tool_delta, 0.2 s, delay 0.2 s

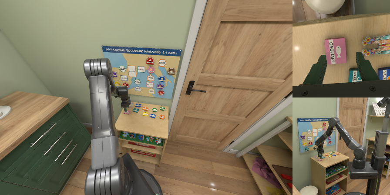R -188 694 660, -2 100 7, 22 -7 97, 52. Base. Head -40 40. Camera 742, 0 64 77, 100 0 0

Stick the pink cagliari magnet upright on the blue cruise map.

R502491506507496502500 B500500500
